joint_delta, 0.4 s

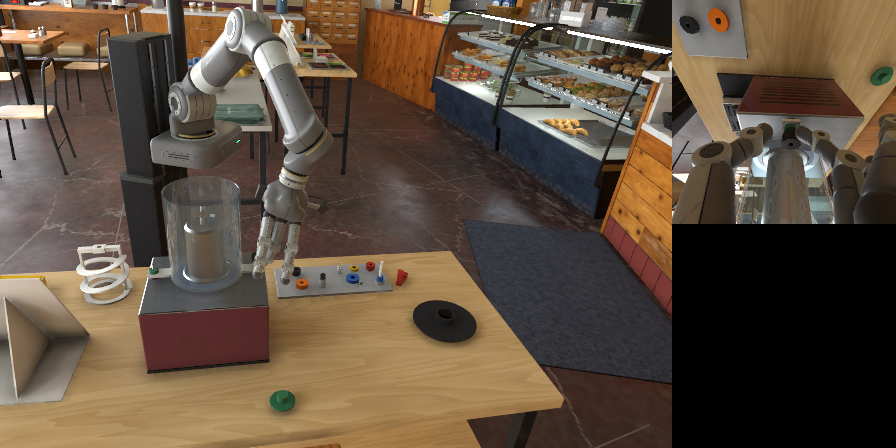R joints 31 47 -18 76 -27 77 3, 473 -484 208, -29 -15 -95, 41 -91 2, 29, tips 0 -27 175, 30 121 160, 0 26 178, -30 122 159. Torso joints 772. Base. Camera 800 -1384 787, -16 87 -47, 97 21 6

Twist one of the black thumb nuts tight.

R523488496525505478483499t500501500i500503497m500499500r500502498 B500500500
